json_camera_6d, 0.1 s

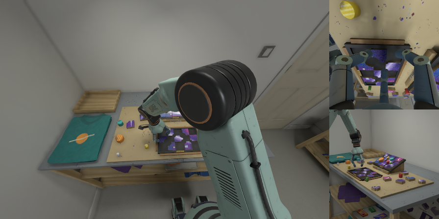R -23 159 689, 20 64 74, 41 -74 53, 59, tips 0 -39 147, 32 19 147, -31 18 146. Base. Camera 678, 0 -68 -74
{"arm": {"position": [-0.023, 0.159, 0.689], "rotation": [-0.889, -0.198, 0.412, 0.411, -0.741, 0.532], "gripper": 0.059, "thumb": [0.000, -0.039, 0.147], "index": [0.032, 0.019, 0.147], "middle": [-0.031, 0.018, 0.146]}, "base": [0.000, 0.000, 0.000]}

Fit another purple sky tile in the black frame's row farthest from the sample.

{"arm": {"position": [-0.074, 0.138, 0.708], "rotation": [-0.909, -0.204, 0.365, 0.390, -0.728, 0.564], "gripper": 0.068, "thumb": [0.000, -0.042, 0.147], "index": [0.037, 0.021, 0.147], "middle": [-0.036, 0.021, 0.146]}, "base": [0.000, 0.000, 0.000]}
